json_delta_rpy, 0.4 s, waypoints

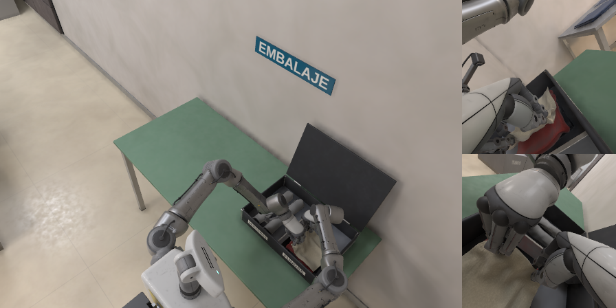R 754 -40 90, 3 -15 -99, 1 99 -15, 0, tips 16 38 135, 25 54 136, 5 55 136, -11 51 132. L 650 -40 90, 7 -22 -97, 1 97 -22, 0, tips 17 -44 134, 26 -53 135, 5 -51 135, -11 -51 132. Base. Camera -144 -363 1603, 47 47 -75, 72 -69 2

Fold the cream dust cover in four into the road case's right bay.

{"right": {"position": {"x": 0.2, "y": 5.1, "z": -9.0}, "rotation": {"roll": 1.2, "pitch": 0.1, "yaw": 0.0}, "thumb": {"thumb_x": 3.9, "thumb_y": 32.2, "thumb_z": -13.1}, "index": {"index_x": -5.2, "index_y": -17.7, "index_z": -8.2}, "middle": {"middle_x": 0.0, "middle_y": -10.8, "middle_z": -5.4}, "ring": {"ring_x": 0.0, "ring_y": -0.2, "ring_z": -0.1}}, "left": {"position": {"x": 0.2, "y": 4.8, "z": -8.7}, "rotation": {"roll": 1.7, "pitch": 0.2, "yaw": 0.0}, "thumb": {"thumb_x": 3.0, "thumb_y": -28.9, "thumb_z": -14.0}, "index": {"index_x": -5.5, "index_y": 15.5, "index_z": -6.6}, "middle": {"middle_x": 0.8, "middle_y": 8.6, "middle_z": -4.6}, "ring": {"ring_x": 0.0, "ring_y": -0.6, "ring_z": -0.1}}, "base": {"forward": 0.0, "left": -0.2, "turn_left": 0.0}}
